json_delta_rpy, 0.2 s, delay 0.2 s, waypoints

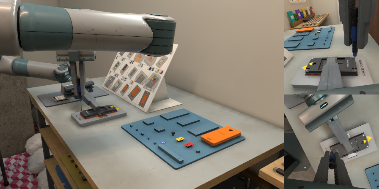R 460 -179 109, 1 0 -100, 53 -85 0, 13. L 504 -216 40, -27 -90 -33, -96 29 0, 0. Base. Camera -183 -811 402, 82 47 -33, 50 -87 0

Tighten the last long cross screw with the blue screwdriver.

{"right": {"position": {"x": -0.2, "y": 1.5, "z": -3.0}, "rotation": {"roll": 0.0, "pitch": 0.0, "yaw": -53.9}, "grip": 0.00}, "left": {"position": {"x": 0.5, "y": -0.2, "z": -0.3}, "rotation": {"roll": 0.5, "pitch": -0.1, "yaw": 0.0}}, "base": {"forward": 0.1, "left": -0.1, "turn_left": 0.0}}
